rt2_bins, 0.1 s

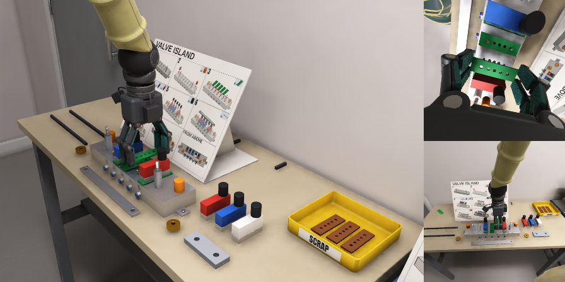R 574 -331 93, -1 0 -100, 99 -14 -1, 81. Camera 17 -1045 570, 66 60 -45, 67 -74 0

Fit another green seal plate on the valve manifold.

0 128 127 122 128 128 128 92
